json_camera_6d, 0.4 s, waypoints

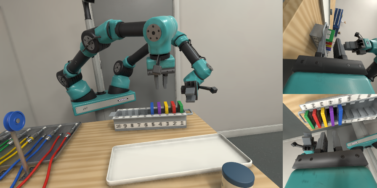R 74 -38 551, 10 87 49, -100 8 6, 18. L 217 13 643, -36 47 -81, -23 -88 -41, 26. Camera 291, -9 -96 -26
{"right": {"position": [0.074, -0.038, 0.551], "rotation": [-0.009, 0.491, -0.871, -0.995, 0.080, 0.056], "gripper": 0.018}, "left": {"position": [0.217, 0.013, 0.643], "rotation": [0.906, -0.033, -0.423, -0.226, -0.882, -0.414], "gripper": 0.026}}

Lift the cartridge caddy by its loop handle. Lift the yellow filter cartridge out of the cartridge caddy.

{"right": {"position": [0.095, -0.001, 0.564], "rotation": [-0.034, 0.503, -0.864, -0.994, 0.070, 0.080], "gripper": 0.018}, "left": {"position": [0.220, 0.047, 0.622], "rotation": [0.942, 0.009, -0.336, -0.086, -0.960, -0.265], "gripper": 0.026}}
